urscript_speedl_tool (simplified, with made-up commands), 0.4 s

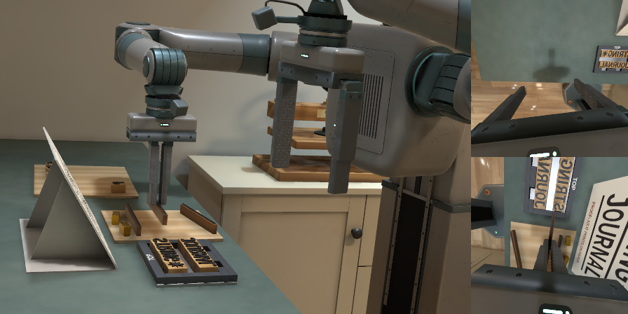R -121 383 1406, 1 100 1, -95 1 -31, 8. L 115 206 954, 0 100 0, -47 0 88, 128. Base. Camera 467, 2 20 98, 100 -9 0

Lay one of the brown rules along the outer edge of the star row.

right: speedl(in_tool([0.250, 0.054, 0.011, -0.02, 0.00, 0.00]), a=5)
right: rq_move(255)
left: speedl(in_tool([0.000, -0.001, 0.001, 0.00, 0.00, 0.00]), a=5)
left: rq_move(0)
set_base([0.000, 0.000, 0.000])
